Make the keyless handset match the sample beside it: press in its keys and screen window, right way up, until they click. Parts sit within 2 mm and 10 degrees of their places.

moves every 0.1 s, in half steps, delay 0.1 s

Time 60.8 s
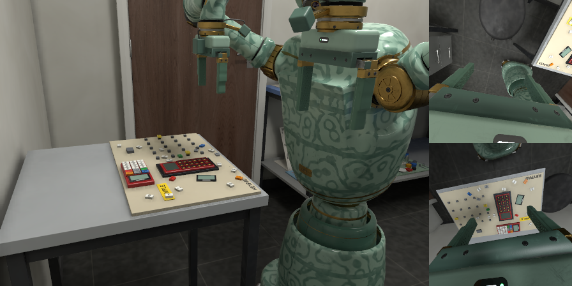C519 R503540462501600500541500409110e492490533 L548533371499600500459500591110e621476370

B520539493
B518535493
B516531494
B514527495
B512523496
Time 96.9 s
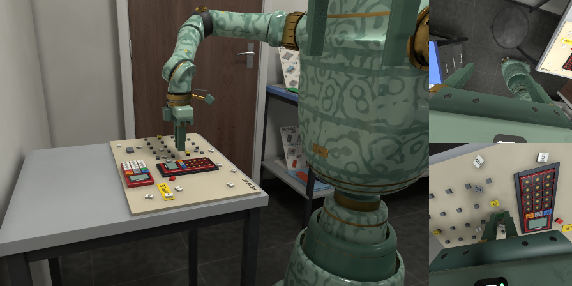C519 R484585477501600500528500404017e495497541 L543508346500600500462500593110e615448347

R510492474499598502500
R511492470498610499500
R511494470497614501500
R511496470499616502500
R511496470500616500500
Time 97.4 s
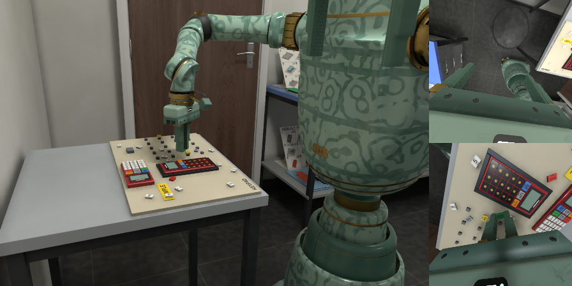C519 R486583470500600500437500422017e494502537 L543508346500600500462500593110e615448347

R512498468500616500500
R511500470500616500500
R511502470498616499500
R511502470497616501500
R512504468500616500500e496522474
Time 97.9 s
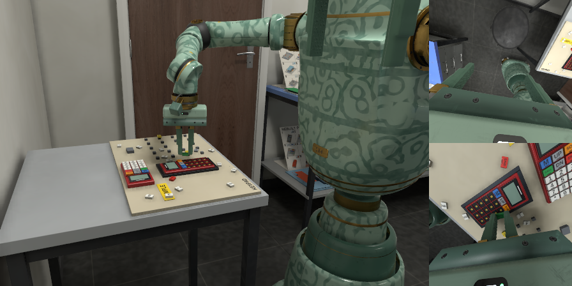C519 R489583462500600500401500515017e493509531 L543508346500600500462500593110e615448347

R512506468500616500500
R511506472500610500500
R512506475500600500500
R509506480498578499500
R506506487500554500500
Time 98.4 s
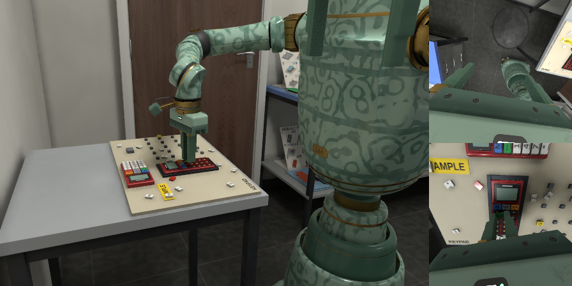C519 R491585454501600500451500587017e492515525 L543508346500600500462500593110e615448347

R503504493500528500500
hold
hold
hold
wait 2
R499502502500502500500
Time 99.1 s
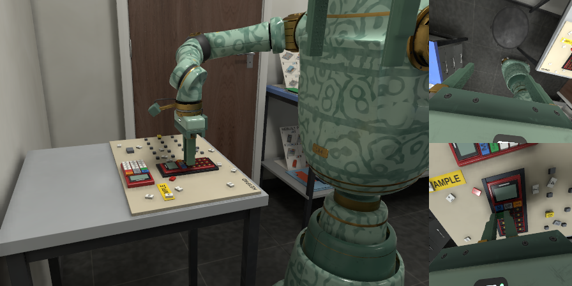C519 R492586453501600500462500593017e493517524 L543508346500600500462500593110e615448347

R499504502499502502500
R500506500
R502506501
R502504501
R502502501500500500505
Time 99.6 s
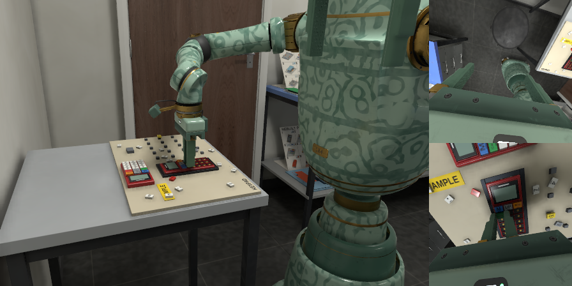C519 R492587454500600500463500593017e493517524 L543508346500600500462500593110e615448347

hold
hold
R500492500
R498486499500500500479
R498488499
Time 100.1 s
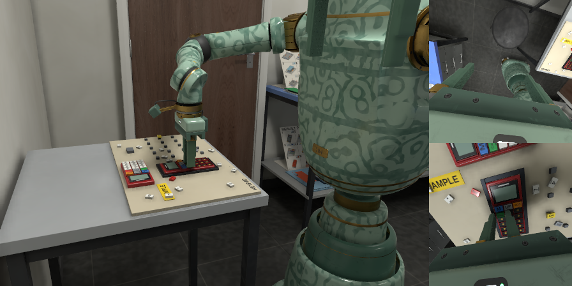C519 R491586453500600500463500593017e493517524 L543508346500600500462500593110e615448347

hold
hold
hold
R502508501
R502518501
R501524503
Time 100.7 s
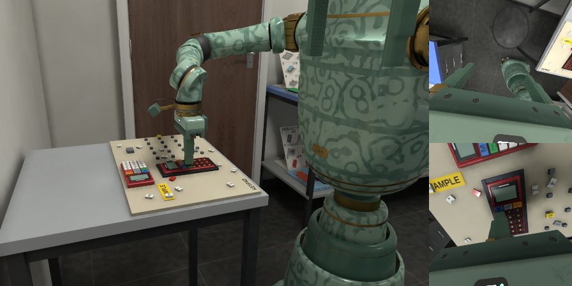C519 R491587453501600500463500593000e493517524 L543508346500600500462500593110e615448347

R499522502
R499524502
hold
hold
hold
R501502503
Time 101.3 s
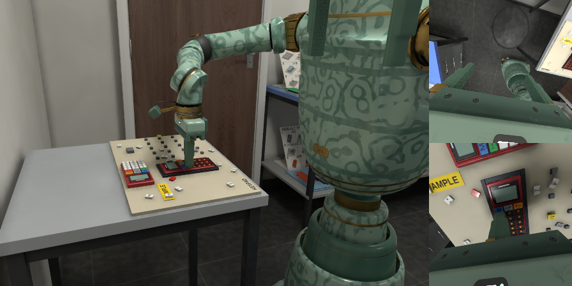C519 R491587453500600500463500593000e493518524 L543508346499600500462500593110e615448347

R501484507501496498519
R503476528501478498500
R505476557500454500500
R506486593500424500500
R507494615500404500500
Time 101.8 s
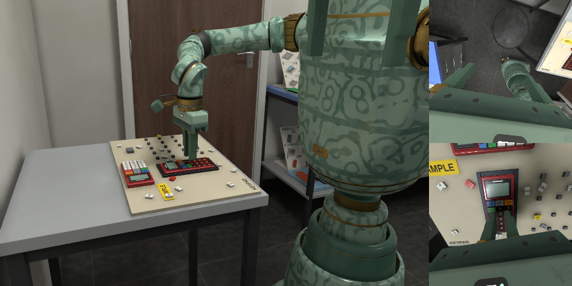C519 R492583464500600500436500577019e494512535 L543508346499600500462500593110e616448347

R508502622500398500500
R509508616500402500500
R509512592501424498500
R507512562503448499500
R502508529503472499500
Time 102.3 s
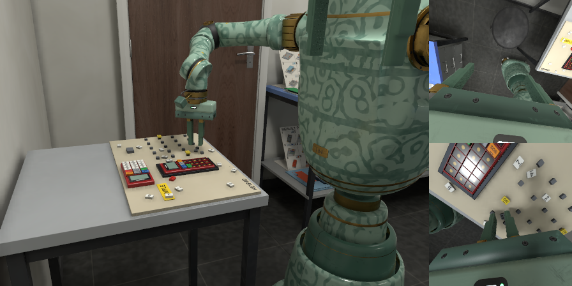C519 R494585490501600500401501514019e504507558 L543508346500600500462500593110e616448347

R500504509
hold
hold
hold
R500510500
R500520500
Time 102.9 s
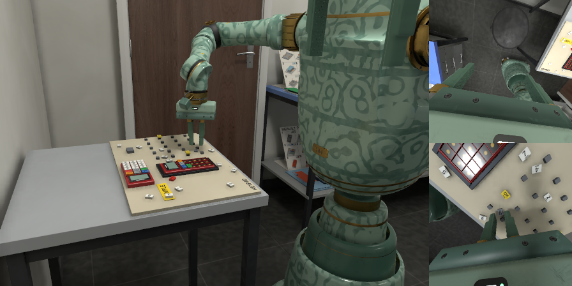C519 R494587491501600500400501509019e504508558 L543508346500600500462500593110e615448347

R502522501
R502516501
R500510500
R500504500499500502491
hold
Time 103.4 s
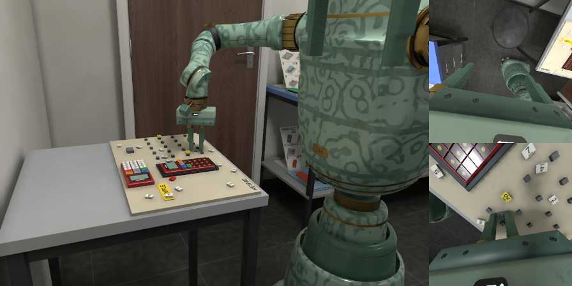C519 R494590491501600500400501509012e504509557 L543508346500600500462500593110e615448347

hold
R500500500500500500497
R500496500
R502480501
R501462498500504500500
R500466491498524499500
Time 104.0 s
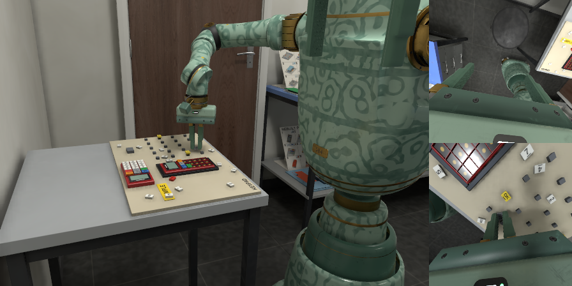C519 R494587491500600500400500510011e504508558 L543508346500600500462500593110e615448347

R498480479498546499500
R497492468500572500500
R494492460500594500500e481510465
R495492454500606500500
R495492454500610500500
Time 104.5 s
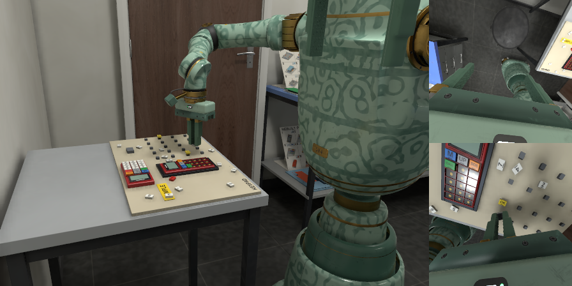C519 R493583482500600500429501570011e500510552 L543508346500600500462500593110e615448347

R497496454500610500500
R495498454499610502500
R494500451499612502500
R496502452500612500500
R495504454500612500500
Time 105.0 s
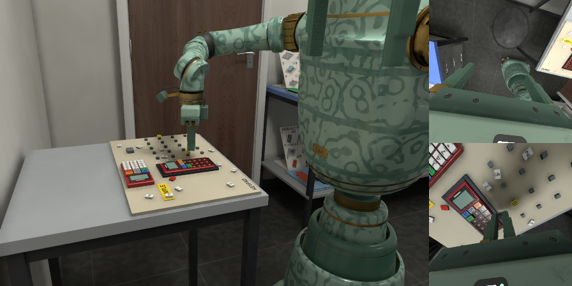C519 R491583470500600500520500598011e497517541 L543508346500600500462500593110e615448347

R495506454500610500500
R496506456500604500500
R497508459500594500500
R499508469500574500500
R498506479498550499500
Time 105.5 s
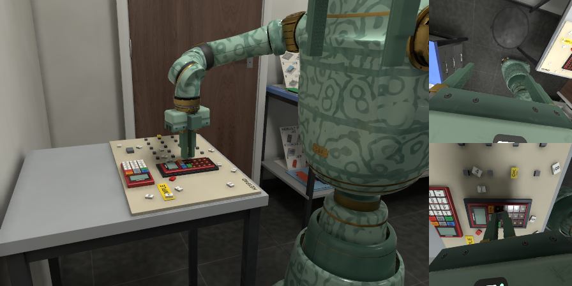C519 R490585459501600501588499548011e496525531 L543508346500600500462500593110e615448347

R500502491497526501500
hold
hold
R500500500
hold
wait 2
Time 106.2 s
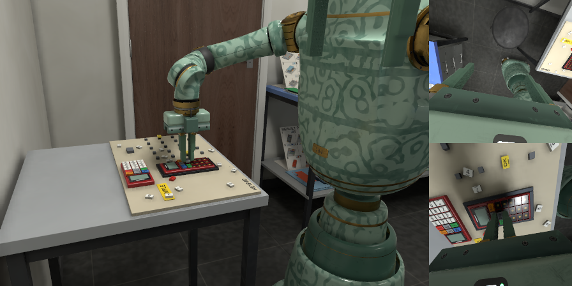C519 R490586458501600499593500538011e496527530 L543508346500600500462500593110e615448347

R500502500
R497504501
R499506502
R500504500
R500504500
R500502500500502500505
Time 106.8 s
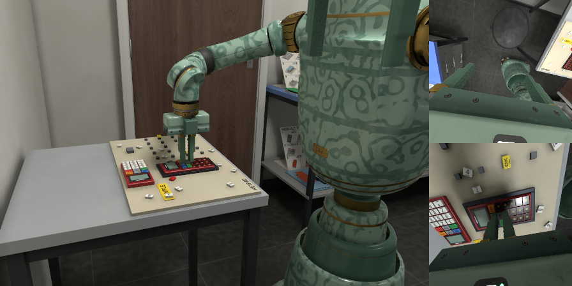C519 R489587458501600499593500538011e496527530 L543508346500600500462500593110e615448347

hold
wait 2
R502498501
R502492501
R502486501502500501484
R500488500
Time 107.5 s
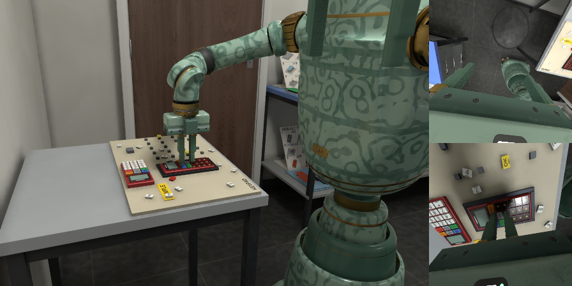C519 R489586458500600500593500537015e496527530 L543508346500600500462500593110e615448347

hold
hold
hold
R502508501
R502518501
R500522500
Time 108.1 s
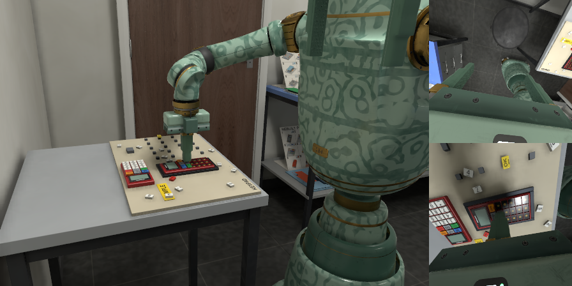C519 R490587458500600500593500537000e496527529 L543508346500600500462500593110e615448347

R500520500
R499522502
hold
hold
R500502500
R499484493500506500519e494486493
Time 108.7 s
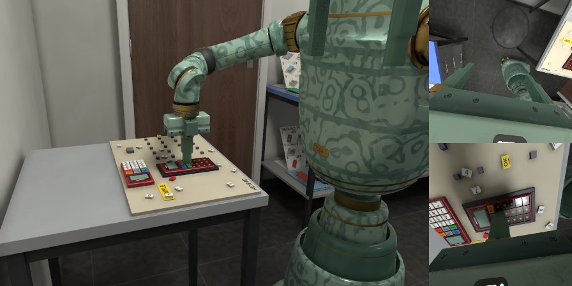C519 R490587458500600500593500537000e496528529 L543508346499600500462500593110e615448347

R483474455500546500500
R470476416500586500500
R468498402500598500500
R473514415500586500500
R483514451500552500500
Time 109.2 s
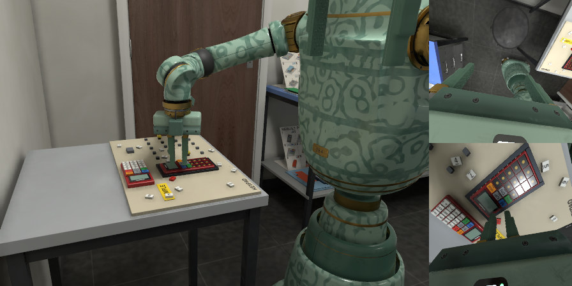C519 R483585442501600501598499483019e496530511 L543508346500600500462500593110e616448347

hold
R500500500497504501500
hold
hold
hold
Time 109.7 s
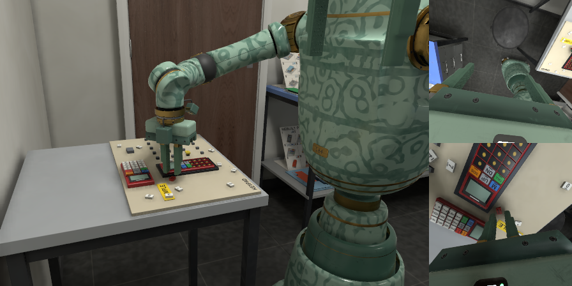C519 R482586438501600500594499467019e496531509 L543508346500600500462500593110e615448347

R498508499
R496518500501498503500
R498522499
R500518500500500500500
R500512500
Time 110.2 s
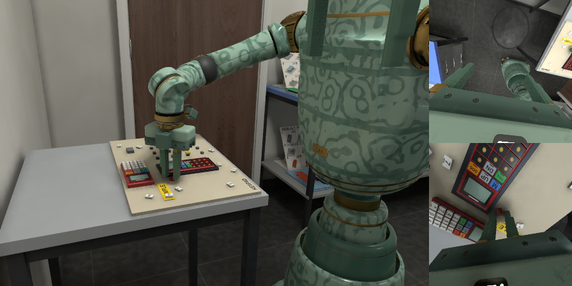C519 R481590438500600500595500468019e497533508 L543508346500600500462500593110e615448347

R500504500500500500491
hold
hold
R502498501500500500497
R502496501
R501480503
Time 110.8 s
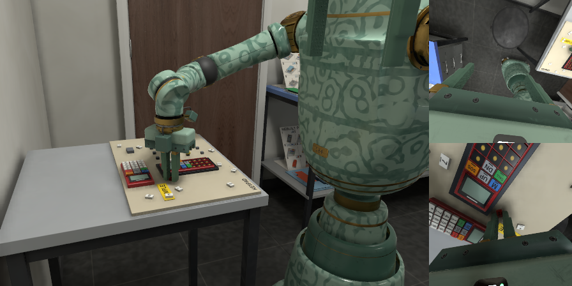C519 R481591438500600500595500468011e497533508 L543508346500600500462500593110e615448347

R502462510500492500500
R515460553500454500500
R528472598500414500500
R534494614501402498500
R530512599501414498500
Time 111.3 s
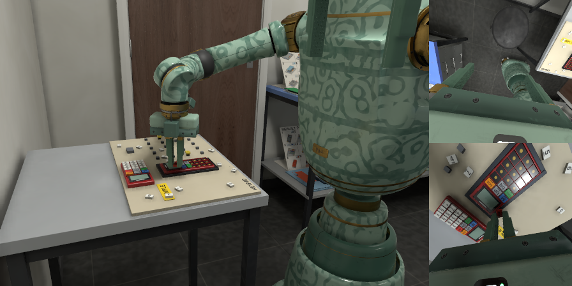C519 R485583451500600500600500507011e495526525 L543508346500600500462500593110e615448347

R519514559501448498500
R510506522501480498500
R503500503
hold
hold
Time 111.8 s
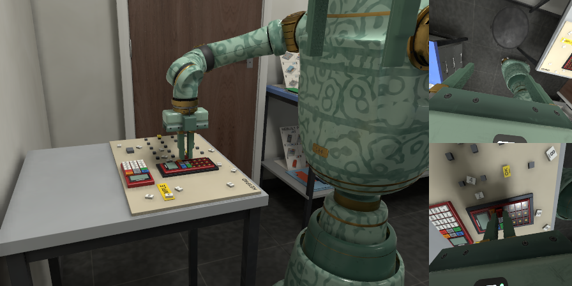C519 R488585461501600500593499537011e496525532 L543508346500600500462500593110e615448347

hold
R498502499
R498506499
R500508500
R500506500
R500504500
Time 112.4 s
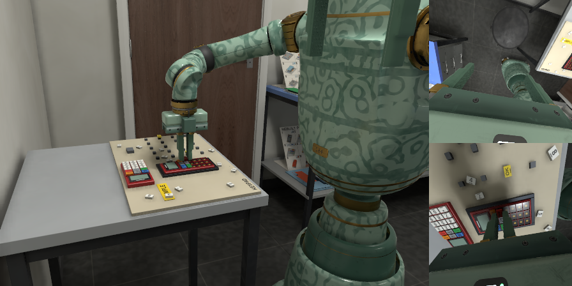C519 R488587461501600500593499537011e496526532 L543508346500600500462500593110e615448347

R500502500500500500505
hold
hold
hold
R501498503
R499492506
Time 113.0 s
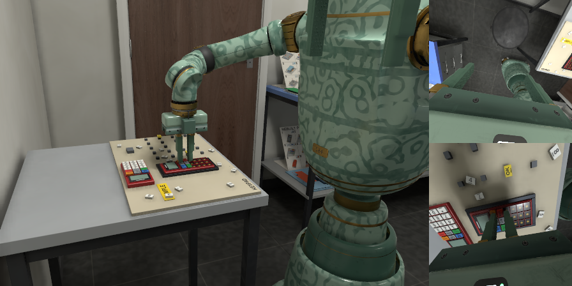C519 R488587461501600500593499537016e496526532 L543508346500600500462500593110e615448347

R497486512500500500484
R496488509
hold
hold
R503500499
R502508501
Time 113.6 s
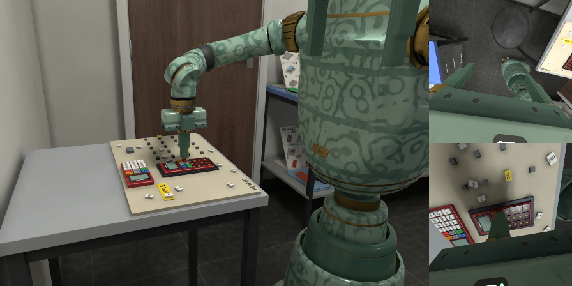C519 R487585463501600500593499537000e496525534 L543508346500600500462500593110e615448347

R502518501
R500522500
R500522500
hold
R500522500
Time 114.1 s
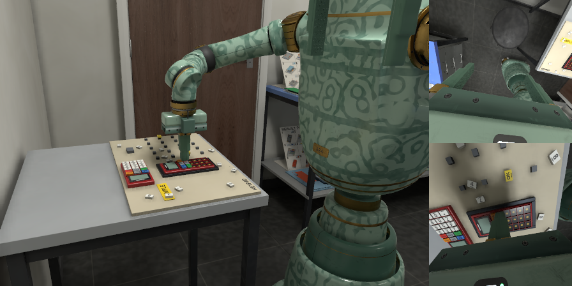C519 R488587463500600500593500537000e497526534 L543508346499600500462500593110e615448347

hold
hold
R500502500
R498484504500498500517
R482478516498490499500
R460478535498480499500
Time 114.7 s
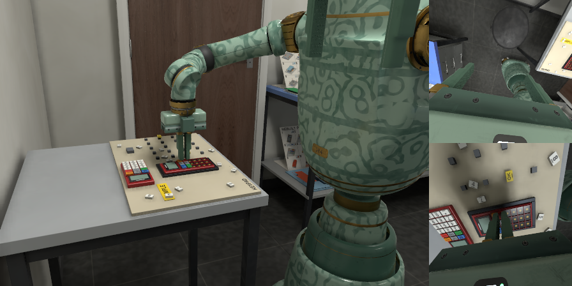C519 R486585464501600500592499540017e496525535 L543508346500600500462500593110e615448347

R434486558500468500500
R413492575500460500500
R403496583500454500500
R403500583499452502500
R406504580499454502500
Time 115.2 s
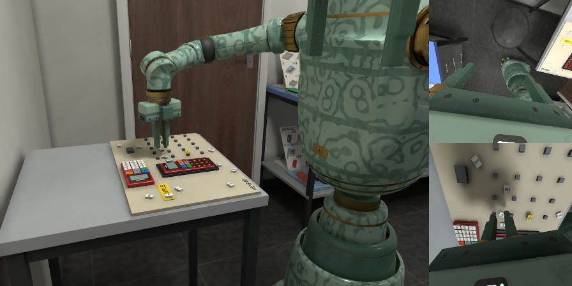C519 R465584482501600500572499569017e498518545 L543508346500600500462500593110e616448347

R414510573500458500500
R432510557500468500500
R457510537501478503500
R480506520
hold
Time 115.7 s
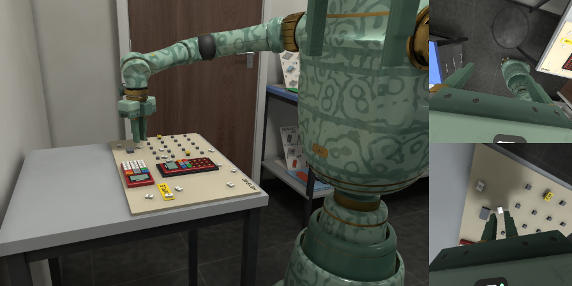C519 R450586495501600500553499585017e499517546 L543508346500600500462500593110e616448347

R500500500
R501500498500500500500
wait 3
R499508502
R499518502500498500500
R501522503
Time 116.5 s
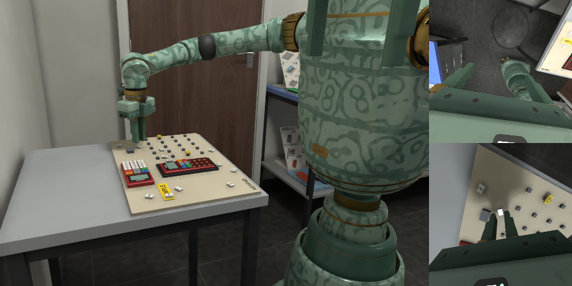C519 R449587495501600500552499585017e499518545 L543508346500600500462500593110e615448347

R502518501
R500510500
R500504500499500502493
hold
hold
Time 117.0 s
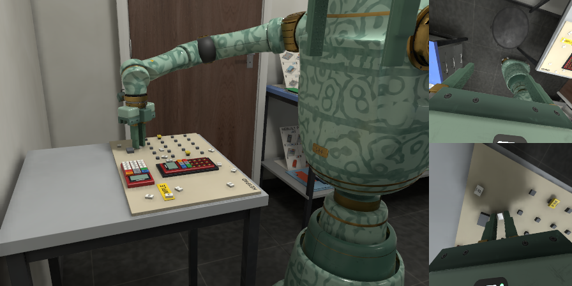C519 R449591495500600500552500586012e499519545 L543508346500600500462500593110e615448347

R502500501500500500497
R502496501
R502478501
R503462499500498500500
R514466489500480500500
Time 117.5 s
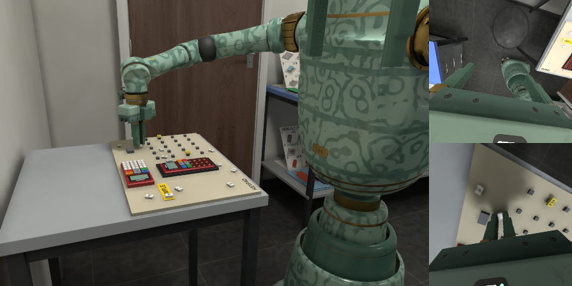C519 R450587496500600500551500586011e499517546 L543508346500600500462500593110e615448347

R529480476500456500500
R544490461500430500500
R555490451500412500500
R562492445500402500500
R566494442500398500500
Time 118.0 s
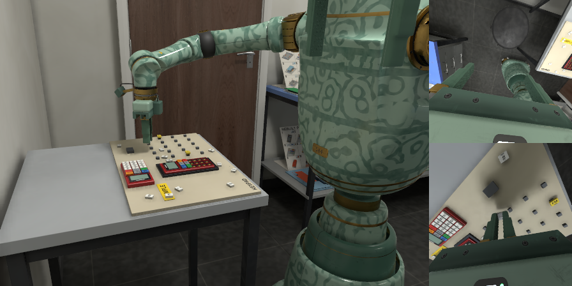C519 R461583485500600500491500600011e498514546 L543508346500600500462500593110e615448347

R567496440500396500500
R566498442500396500500
R566498442501396498500
R566500442501396498500
R566502442500396500500
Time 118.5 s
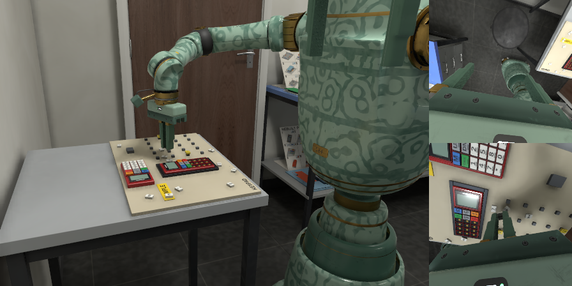C519 R478583470500600500414500551011e495511538 L543508346500600500462500593110e615448347

R565506444500398500500
R562506445500402500500
R558508450501410498500
R545506463501432498500
R530506477500454500500
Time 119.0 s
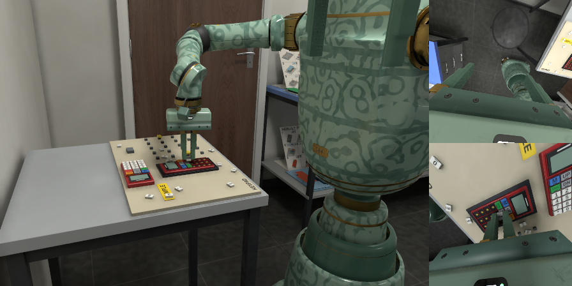C519 R493585457500600501404500472011e492510526 L543508346500600500462500593110e615448347

R515504487498476499500
hold
hold
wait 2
R502502501500502500500
R502504501
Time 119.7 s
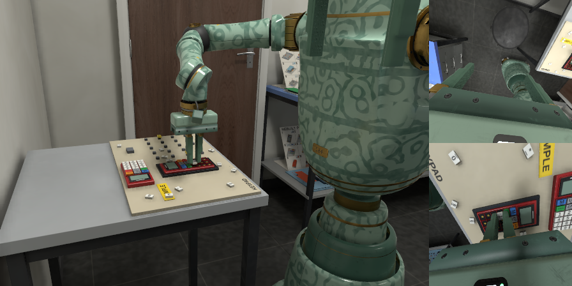C519 R495585455501600500407501462011e492510524 L543508346500600500462500593110e615448347

R502506501503502499500
R500506500
R500504500500500500500
R500502500500500500505
hold
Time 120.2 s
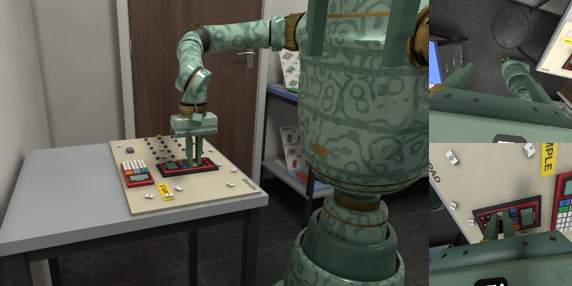C519 R495587455501600501407501463011e492511523 L543508346500600500462500593110e615448347

hold
hold
hold
R502492501497500501500
R502486501497500501484
R500488500
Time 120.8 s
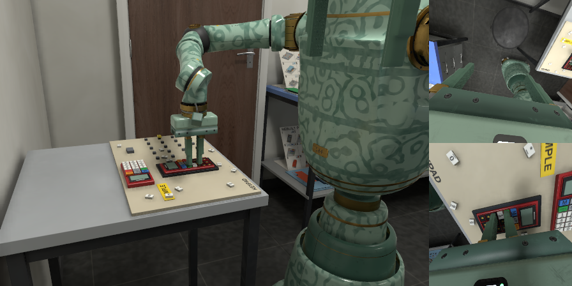C519 R495586455501600500407501463016e492510524 L543508346500600500462500593110e615448347

R500494500
hold
R502500501
R502510501
R502518501
R500522500
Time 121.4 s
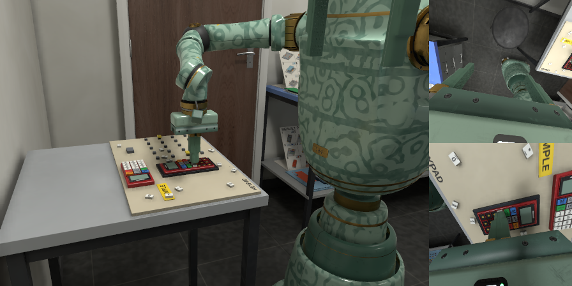C519 R495587455501600500407501463000e492511524 L543508346500600500462500593110e615448347

R500520500
R499522502
R499522502
hold
hold
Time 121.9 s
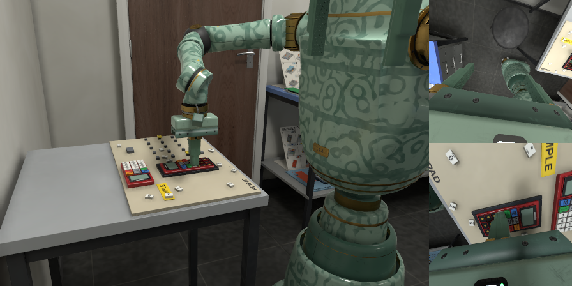C519 R495587455501600500407500463000e492511524 L543508346499600500462500593110e615448347

R500500500
R497484503500500500519
R485476519500498500500
R471478540500496500500
R455486565500494500500
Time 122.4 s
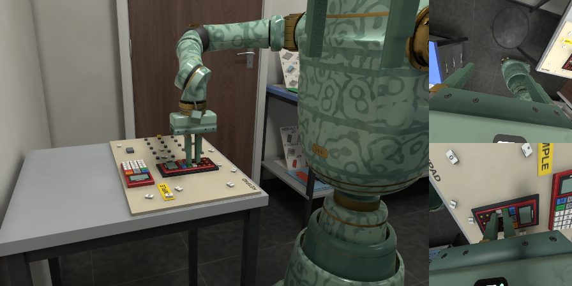C519 R493584457501600500407501462019e492508528 L543508346500600500462500593110e615448347

R439490580500492500500
R431496589500492500500
R429502593500492500500
R433506590500492500500
R439510582500492500500
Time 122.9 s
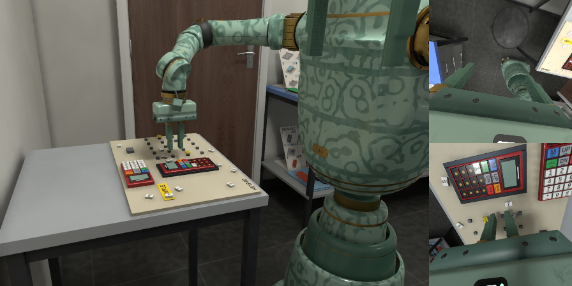C519 R477584479501600500410501456019e497506546 L543508346499600500462500593110e616448347

R452510562
R468510542502496501500
R486506522
R497502507
hold
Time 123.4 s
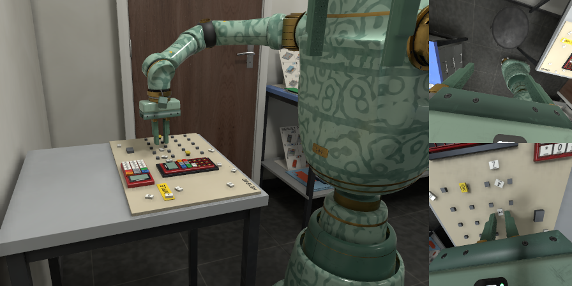C519 R468586491501600500412501453019e499506551 L543508346500600500462500593110e616448347

hold
hold
R503510499
R503520497
R501524498
R500518500
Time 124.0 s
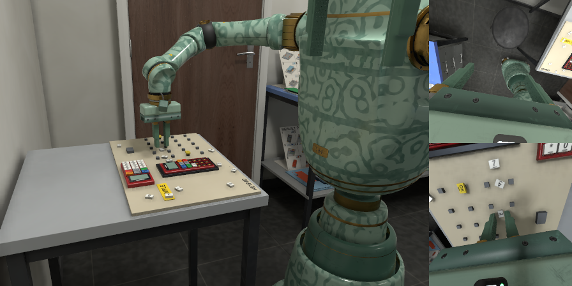C519 R468589490501600500412501453019e499508550 L543508346500600500462500593110e615448347

R502510501
R502504501499500502491
hold
R500496500500500500497
R500480500
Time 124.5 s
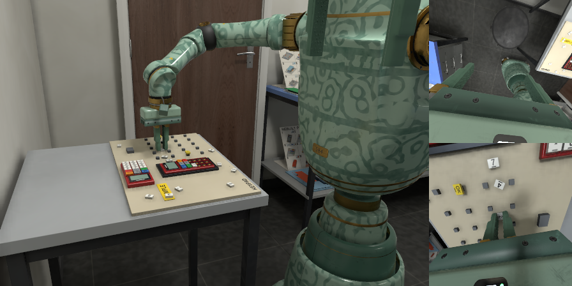C519 R468591491500600500412500453011e499508550 L543508346500600500462500593110e615448347

R504462495e500476504
R521462479500502500500e497478497
R539474454500504500500e491488481
R561486424500508500500e482498461
R576492405500510500500e476504441
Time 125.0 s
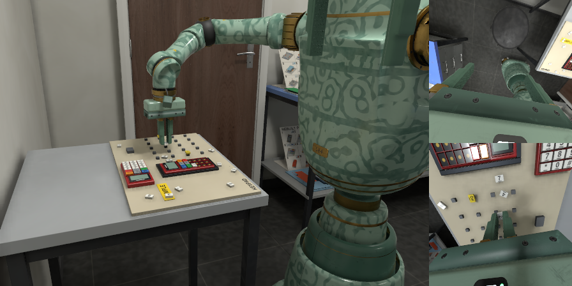C519 R475584482500600500411500455011e497505546 L543508346500600500462500593110e615448347

R583500399500510500500e475510425
R579506404500510500500
R562512427498508499500
R542510451
R522506477498502499500
